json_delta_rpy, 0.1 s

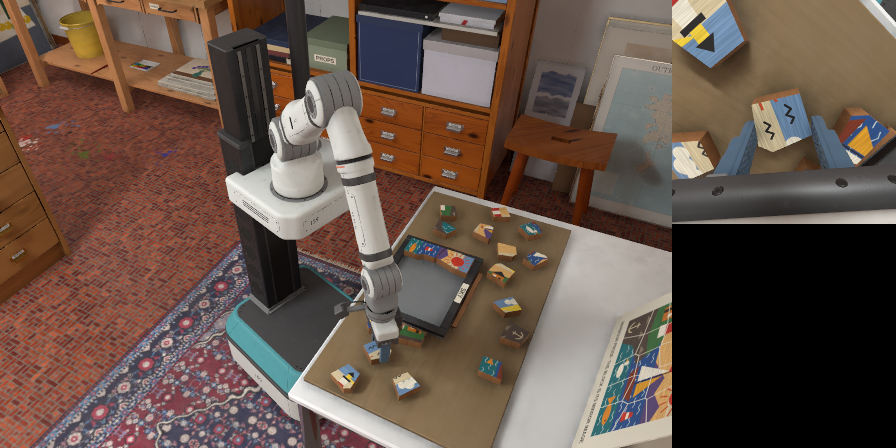R 557 -186 39, 0 0 -100, -87 50 0, 52. Base. Camera 1089 -761 1078, -58 50 -65, 68 73 -4

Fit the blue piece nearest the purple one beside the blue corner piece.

{"arm": {"position": {"x": -0.3, "y": 1.3, "z": 11.0}, "rotation": {"roll": 0.0, "pitch": 0.1, "yaw": -0.5}, "grip": 0.37}}
